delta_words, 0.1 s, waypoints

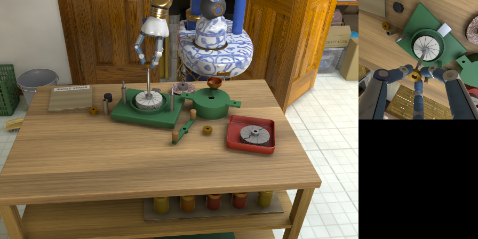R -88 564 1100, -18 95 -26, 98 17 -8, 21, tips 0 -20 147, 11 7 143, -19 12 147. Base. Camera 761, 1 59 81, 100 -2 0

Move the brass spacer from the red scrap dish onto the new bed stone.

R left 2 down 4 near 2 close 14t500508497i499500499m507490496 B500500500
